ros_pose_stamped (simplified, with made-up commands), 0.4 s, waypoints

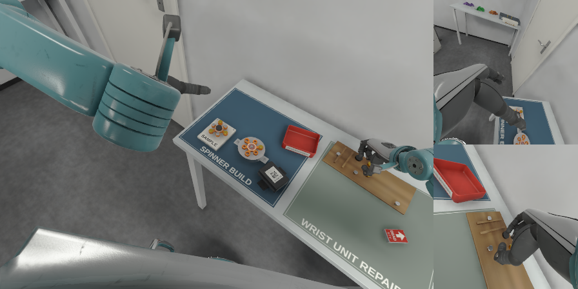R 510 -380 35, 0 0 -100, 100 2 0, 16, tips 17 25 106, 17 69 107, 6 43 74. L 420 143 336, 72 -36 -59, -23 -93 29, 96, tips 15 12 123, 21 -106 124, 4 -106 125. Base. Camera 114 12 626, 54 10 -83, 18 -98 0
right_pose: {position: {x: 0.5105, y: -0.3803, z: 0.0346}, orientation: {x: -0.700, y: -0.714, z: -0.001, w: 0.001}}
right_gripper: {position: 0.0157}
right_thumb: {thumb_x: 0.0174, thumb_y: 0.0254, thumb_z: 0.1063}
right_index: {index_x: 0.0175, index_y: 0.0688, index_z: 0.1073}
right_middle: {middle_x: 0.0060, middle_y: 0.0434, middle_z: 0.0742}
left_pose: {position: {x: 0.4201, y: 0.1430, z: 0.3359}, orientation: {x: 0.890, y: -0.045, z: 0.415, w: 0.182}}
left_gripper: {position: 0.0960}
left_thumb: {thumb_x: 0.0152, thumb_y: 0.0119, thumb_z: 0.1231}
left_index: {index_x: 0.0212, index_y: -0.1056, index_z: 0.1242}
left_middle: {middle_x: 0.0041, middle_y: -0.1062, middle_z: 0.1253}
base: {forward: 0.0000, left: 0.0000, turn_left: 0.000}

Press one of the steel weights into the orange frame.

right_pose: {position: {x: 0.4870, y: -0.3781, z: 0.0319}, orientation: {x: -0.700, y: -0.715, z: -0.001, w: 0.001}}
right_gripper: {position: 0.0160}
right_thumb: {thumb_x: 0.0175, thumb_y: 0.0255, thumb_z: 0.1062}
right_index: {index_x: 0.0174, index_y: 0.0688, index_z: 0.1073}
right_middle: {middle_x: 0.0057, middle_y: 0.0434, middle_z: 0.0734}
left_pose: {position: {x: 0.4199, y: 0.1430, z: 0.3363}, orientation: {x: 0.890, y: -0.045, z: 0.416, w: 0.182}}
base: {forward: -0.0001, left: -0.0001, turn_left: 0.000}
